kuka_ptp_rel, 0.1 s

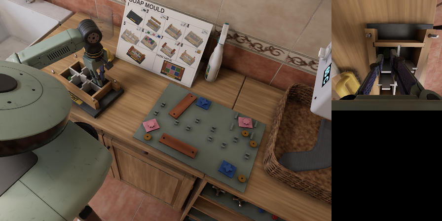R joints -98 105 68 118 66 102 66, 539 224 83, -1 0 -100, -100 2 1, 17. Torso joints 601. Base. Camera 71 -371 911, 50 27 -82, 56 -82 7

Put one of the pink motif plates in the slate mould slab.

PTP_REL {A1 0.88, A2 1.20, A3 -1.78, A4 0.44, A5 -2.08, A6 0.58, A7 -1.23}
GRIP(44.0)
